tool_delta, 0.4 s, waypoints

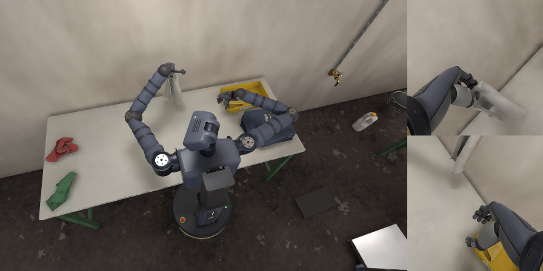R 188 1166 924, 0 100 0, -66 0 75, 49, tips 15 15 124, 21 79 125, 4 79 125, -13 79 121, -28 82 109. L -158 1010 1031, 1 98 20, -3 20 -98, 3, tips 14 -42 122, 21 -59 125, 4 -60 125, -13 -54 122, -27 -56 109. Base. Camera 2170, 4 87 50, 100 -5 0

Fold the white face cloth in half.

R500500500t500500500i500500500m500499500r500500500l500500500 L500500500500500500498t503489496i499509497m499504497r500500500 B500500500
